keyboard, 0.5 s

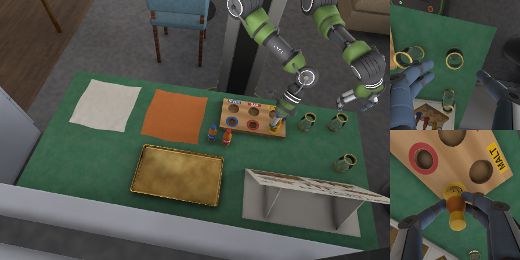R 358 907 567, 2 100 2, 71 -3 71, 22, tips 0 -21 144, 12 18 146, -12 19 146. L 630 827 590, -1 100 0, 100 1 -8, 74, tips 0 46 146, 12 -44 147, -12 -44 147. Base. Camera 979, 2 86 50, 100 -2 0

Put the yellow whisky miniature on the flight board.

R> r4 w1 z7 thumb 0 -20 5 index 0 18 5 middle 0 18 5
